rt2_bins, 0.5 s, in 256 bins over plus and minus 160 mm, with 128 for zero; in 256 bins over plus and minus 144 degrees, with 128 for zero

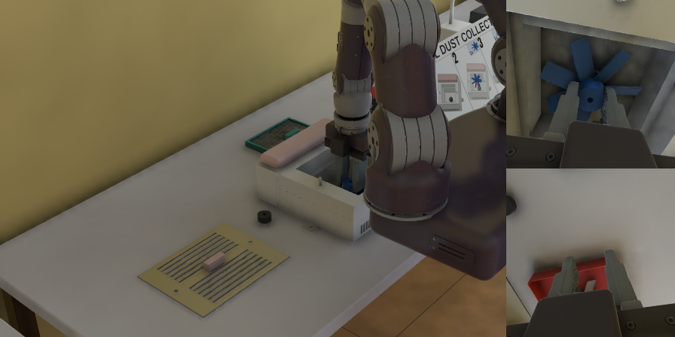R 503 -288 98, 1 0 -100, 100 0 1, 34. L 310 -4 45, 0 0 -100, 100 -1 0, 29. Base. Camera -544 1143 924, 60 -62 -51, -73 -68 -4

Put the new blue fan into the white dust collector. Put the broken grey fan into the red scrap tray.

0 155 227 125 128 128 128 164 128 128 128 128 128 128 255 128 128 128
